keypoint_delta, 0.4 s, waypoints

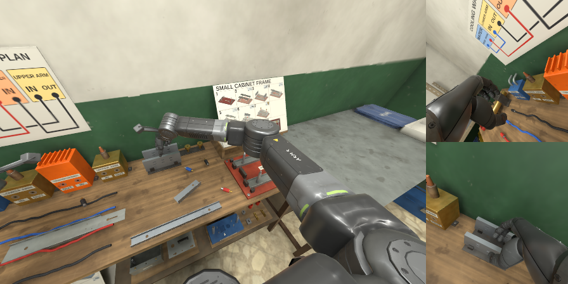R -247 466 488, -24 96 -13, -39 3 92, 33, tips 15 23 124, 23 71 126, 7 71 126, -10 40 66, -21 39 59. L -631 346 196, -53 85 1, 79 50 -34, 45, tips 15 -17 124, 21 -76 126, 4 -77 125, -12 -77 122, -28 -79 109. Base. Head -22 39. Camera 588, 1 64 77, 100 -1 0

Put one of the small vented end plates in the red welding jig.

R497502502496500504500500496t500500500i500500500m500500500r500500500l500500500 L501499500503503499496499502t500500500i500500501m500500500r500500500l500500500 B500500500
